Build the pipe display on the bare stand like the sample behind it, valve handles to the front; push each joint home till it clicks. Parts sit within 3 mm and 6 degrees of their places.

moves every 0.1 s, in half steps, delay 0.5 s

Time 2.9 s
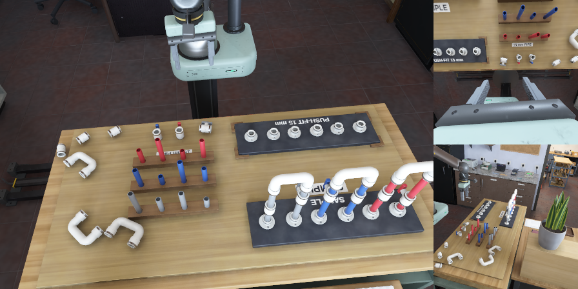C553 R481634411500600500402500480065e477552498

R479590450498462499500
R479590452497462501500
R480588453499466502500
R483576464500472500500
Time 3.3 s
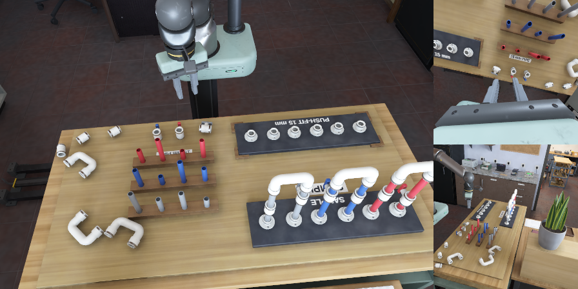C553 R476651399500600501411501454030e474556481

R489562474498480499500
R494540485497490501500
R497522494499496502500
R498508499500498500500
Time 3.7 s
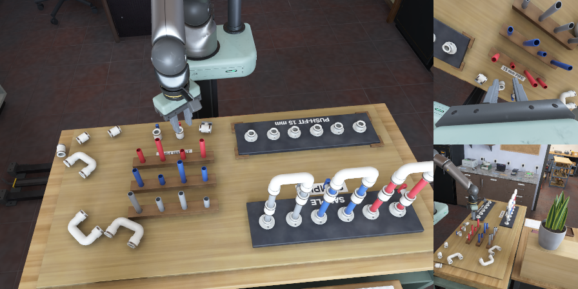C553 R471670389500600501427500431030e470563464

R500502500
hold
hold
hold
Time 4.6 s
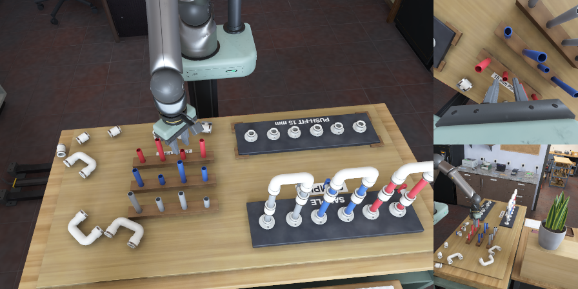C553 R469681385500600500435500424030e468568457

R500522500
R499510502
hold
hold
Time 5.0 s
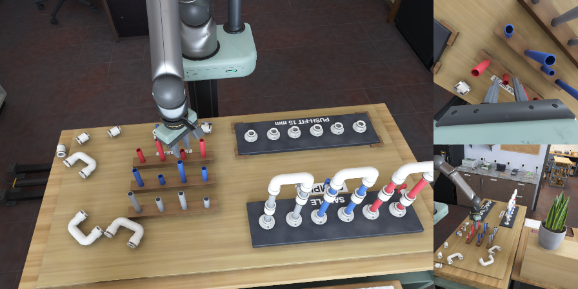C553 R470687385500600500435500424030e467570454

R500500500500500500470
hold
hold
hold
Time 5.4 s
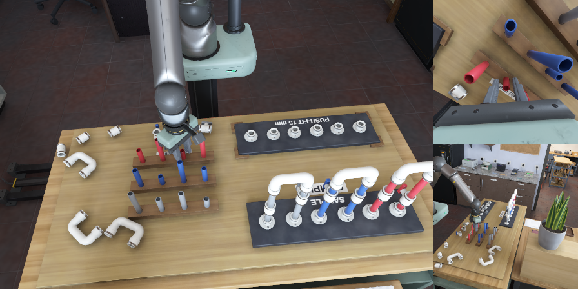C553 R470690385500600500435500424030e467571452

hold
hold
R500488500
R500472500
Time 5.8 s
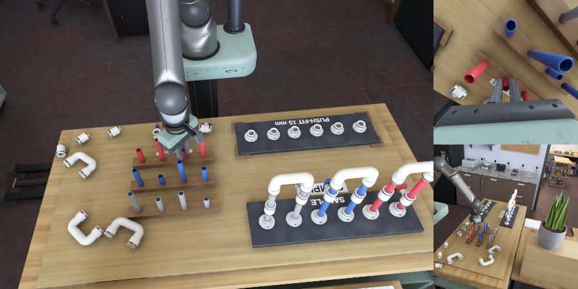C553 R470690385500600500435500424013e467571452

R502446501
R506424501
R517408502
R531404506
R549414511500500500500
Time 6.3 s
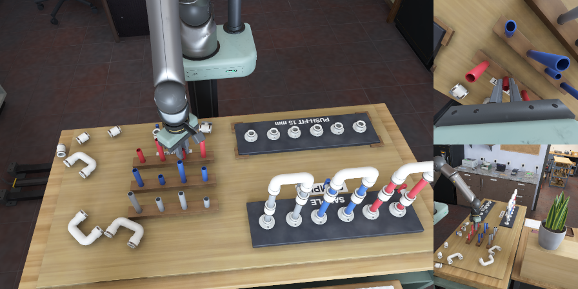C553 R470688385500600500435500424013e467570454

R566428513
R583452516
R595472518
R603488520
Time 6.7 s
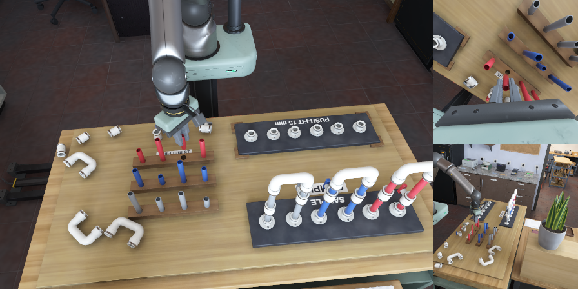C553 R473669386500600500435500424013e470563463

R607498522
R610502524
R611502522
R609500521
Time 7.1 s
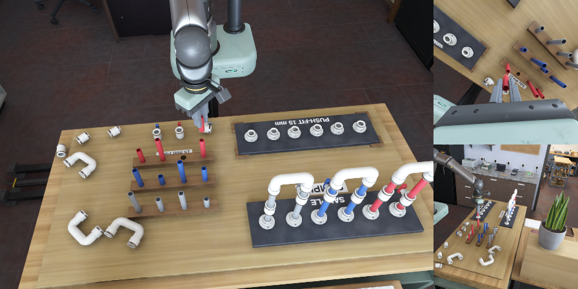C553 R491657389500600500435500424013e476560470

R609500521
R611500522
R611500522
R611500522
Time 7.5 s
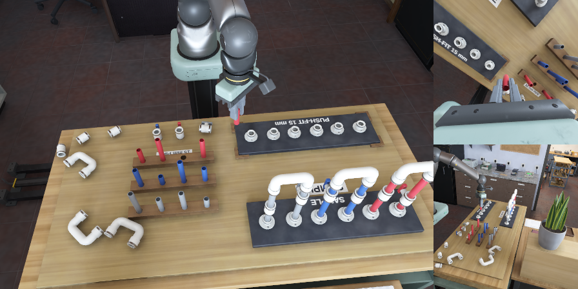C553 R515657393500600500435500424013e483560469

R610500524
R609500521
R609500521
R609500521
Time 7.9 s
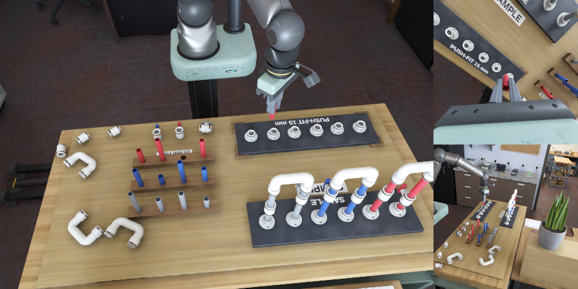C553 R539657398500600500435500424013e491563466

R610502524
R608504523
R605508521
R597524519
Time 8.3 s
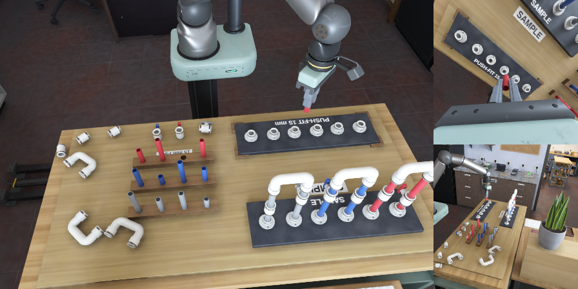C553 R563657402500600500435500424013e502568462

R584544517
R568564512
R552576510
R533570507
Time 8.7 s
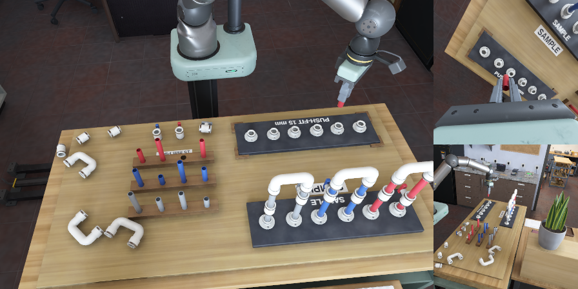C553 R587658407500600500435500424013e516576458

R520556504
R511534501
R503520499
R498508499
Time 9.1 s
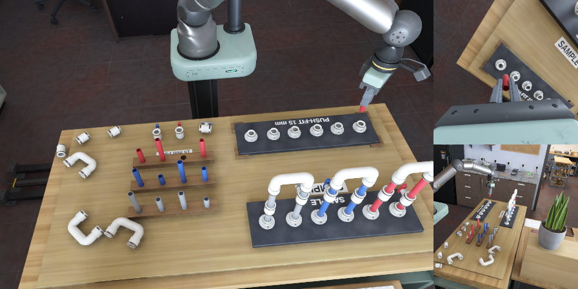C553 R603670410500600500435500424013e529587455

hold
hold
hold
hold
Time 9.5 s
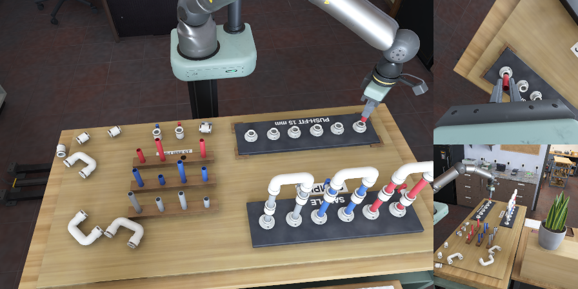C553 R606679410500600500435500424013e532591454

R499504502
R499510502
R499516502
R500520500
R500528500
R500534500
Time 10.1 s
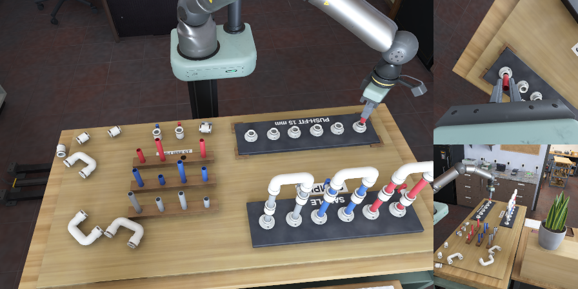C553 R606680410500600500435500424013e532591454

R500534500
R500534500
R500536500
R500536500
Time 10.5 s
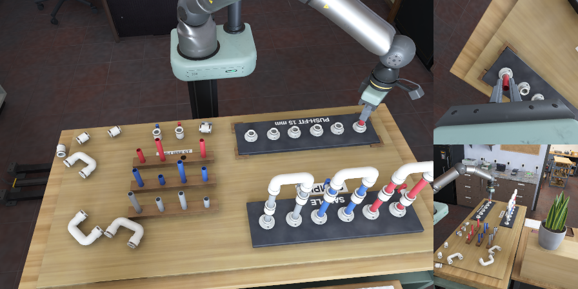C553 R605684411500600500435500424013e533593453

hold
hold
hold
hold
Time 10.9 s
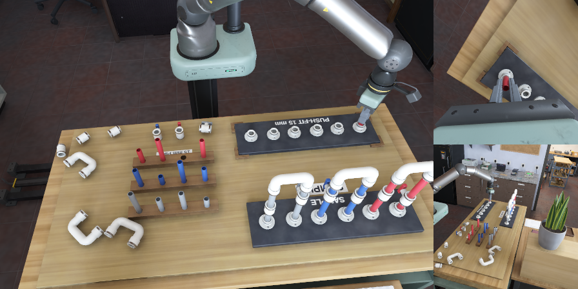C553 R605686411500600500435500424013e533594453

hold
R500514500
R500498500
R500494500
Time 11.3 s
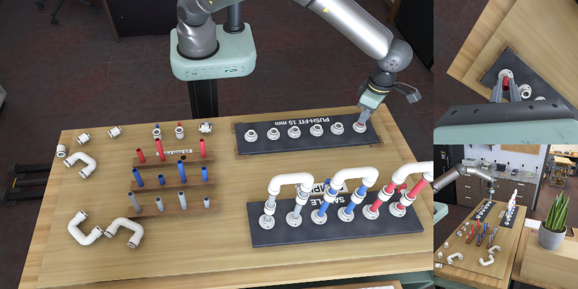C553 R605686411500600500435500424013e533594453

hold
hold
hold
R500492500500500500512
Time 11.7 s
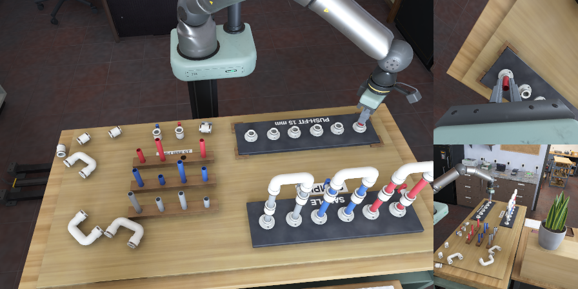C553 R605686411500600500435500424013e533594453

hold
hold
hold
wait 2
R499498502
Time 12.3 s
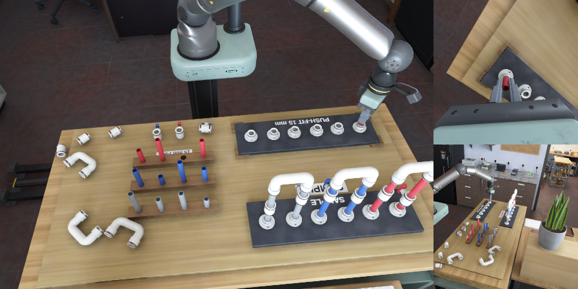C553 R605686411500600500435500424013e533593453

R499486502e493496496
R496466500500502500500
R488444498
R470436500500506500515
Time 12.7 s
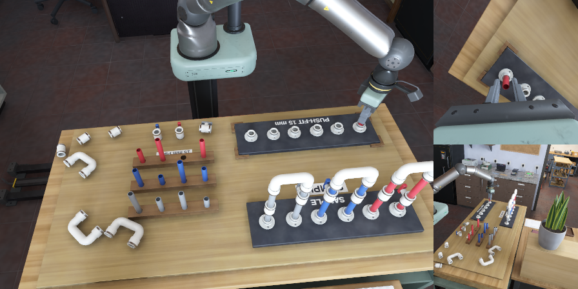C553 R606685410500600500435500424025e533593453

R448442499500510500500
R424458497500514500500
R406478496500516500500
R396494498502516501500
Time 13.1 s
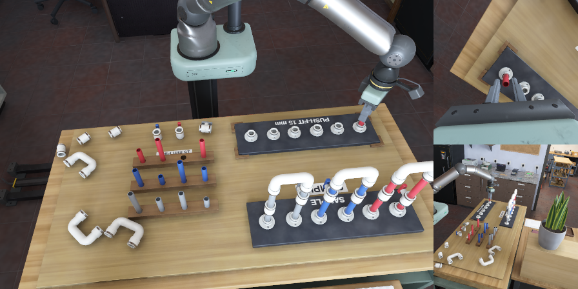C553 R605679410500600500434500425025e530590454

R392500498502516501500
R390500497500516500500
R390500497500516500500
R392500498500516500500
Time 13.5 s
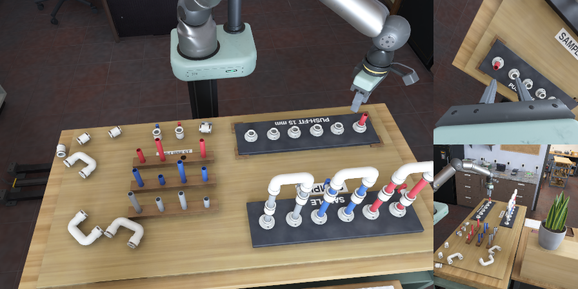C553 R592668410500600499428500430040e518577458

R393500496500516500500
R391500495502518501500
R390500497502518501500
R392500498500516500500
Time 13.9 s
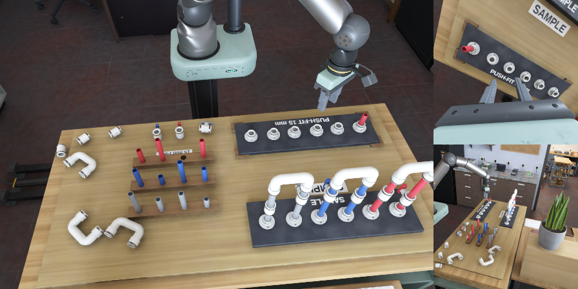C553 R568668410501600500420500440040e504567464

R390498497499516502500
R391500495501516503500
R391500495502516501500
R390500497500516500500
